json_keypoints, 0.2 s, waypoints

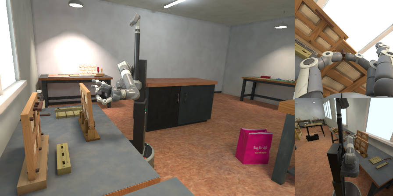R 100 852 315, 85 53 3, 38 -64 67, 7, tips 0 -17 158, 30 98 176, 0 13 160, -30 98 175. Base. Camera -347 1955 567, 9 -97 -22, -99 -10 5
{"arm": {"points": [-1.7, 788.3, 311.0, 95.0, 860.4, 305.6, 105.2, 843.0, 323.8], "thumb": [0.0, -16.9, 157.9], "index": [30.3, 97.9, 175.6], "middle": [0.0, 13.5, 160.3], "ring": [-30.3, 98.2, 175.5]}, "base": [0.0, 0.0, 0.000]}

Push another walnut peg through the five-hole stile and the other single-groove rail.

{"arm": {"points": [19.7, 802.6, 309.4, 118.8, 871.1, 307.4, 126.0, 858.1, 320.9], "thumb": [0.0, -4.4, 150.4], "index": [30.3, 95.4, 175.9], "middle": [0.0, -6.9, 147.3], "ring": [-30.3, 95.7, 175.8]}, "base": [0.2, 0.0, -0.001]}
